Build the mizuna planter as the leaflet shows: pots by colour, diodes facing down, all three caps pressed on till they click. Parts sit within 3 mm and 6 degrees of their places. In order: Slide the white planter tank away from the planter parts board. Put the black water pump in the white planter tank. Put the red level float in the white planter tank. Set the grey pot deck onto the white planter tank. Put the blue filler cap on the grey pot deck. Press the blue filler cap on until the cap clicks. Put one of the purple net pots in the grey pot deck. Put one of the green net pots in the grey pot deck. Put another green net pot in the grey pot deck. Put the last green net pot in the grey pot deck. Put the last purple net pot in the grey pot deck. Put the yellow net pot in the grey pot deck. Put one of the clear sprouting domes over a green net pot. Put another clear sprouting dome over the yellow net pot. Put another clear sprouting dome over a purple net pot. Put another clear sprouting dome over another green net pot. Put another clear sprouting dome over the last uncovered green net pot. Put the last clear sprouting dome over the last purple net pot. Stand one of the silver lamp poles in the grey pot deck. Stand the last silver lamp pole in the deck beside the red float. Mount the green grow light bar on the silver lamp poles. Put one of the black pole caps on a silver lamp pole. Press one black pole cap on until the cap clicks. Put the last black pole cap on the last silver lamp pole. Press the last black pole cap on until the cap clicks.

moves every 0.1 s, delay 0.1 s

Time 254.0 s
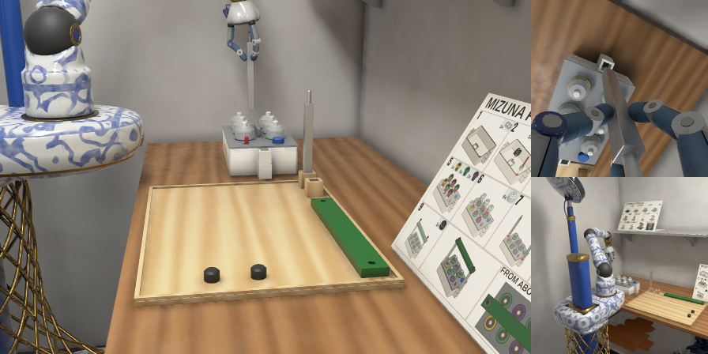C515 R491527662514599508599485504016t500486646i515509646m487508646e410452621

R500513499
R500510500
hold
hold
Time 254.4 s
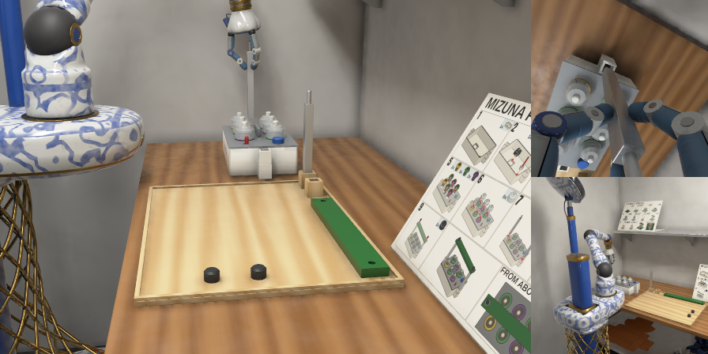C515 R491533663514599507599486504016t500486646i515509646m487508646e410453623

hold
R500503500
R500506500500499499500
R500507500
